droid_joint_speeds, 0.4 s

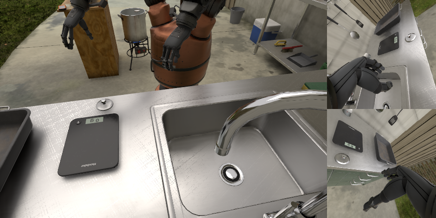R joints -24 35 -18 91 -33 25 33, 598 -107 1101, 0 0 -100, 100 0 0, 81, tips 13 -10 103, 18 89 104, 3 90 105, -11 90 102. L joints 5 17 -5 110 -24 15 1, 516 265 1085, 0 0 -100, -100 7 0, 37, tips 13 -17 104, 18 -66 105, 3 -67 105, -10 -69 102. Torso joints 165. Camera 975 561 1399, -58 -43 -70, -57 82 -2

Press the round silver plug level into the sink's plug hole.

[0.03, -0.01, 0.01, 0.00, 0.01, 0.00, -0.03, 0.00, 0.000, 0.000, 0.000, 0.000, 0.000, 0.000, 0.000, 0.000, 0.000, 0.000, 0.000, 0.000, -0.52, 0.53, -0.24, -0.41, -0.16, 0.00, 0.44, 0.43, 0.000, 0.000, 0.000, 0.000, 0.000, 0.000, 0.000, 0.000, 0.000, 0.000, 0.000, 0.000, 0.000]
